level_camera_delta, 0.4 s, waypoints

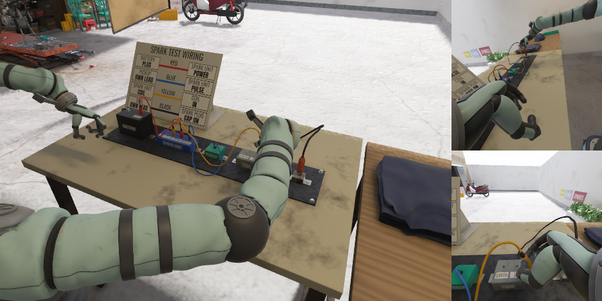R 108 448 688, -47 73 49, 75 4 66, 0, tips 15 29 90, 15 47 91, 6 38 52. L -397 451 702, 13 86 -50, -97 0 -25, 16, tips 14 -19 91, 14 -60 92, 5 -37 62. Base. Camera 572, 1 57 82, 100 -1 0

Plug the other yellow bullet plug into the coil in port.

R497520543523496517499t503519487i505481485m500500500 L499500500500500500501t500500500i500500500m500500501 B500500500
